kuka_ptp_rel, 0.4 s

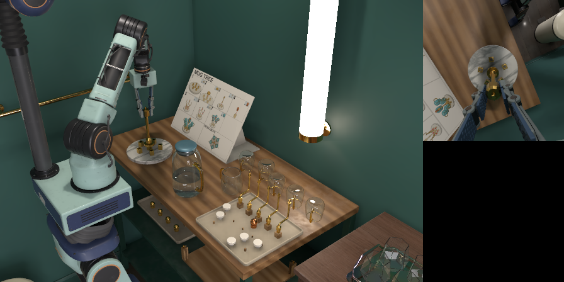R joints -26 44 29 83 -23 59 160, 433 402 1002, -1 1 -100, -98 18 1, 28. Torso joints 424. Base. Camera -392 -1197 1894, 51 70 -51, 80 -59 -2

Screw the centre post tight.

PTP_REL {A1 0.03, A2 -0.08, A3 0.05, A4 0.09, A5 -0.06, A6 0.06, A7 -0.01}
GRIP(39.3)
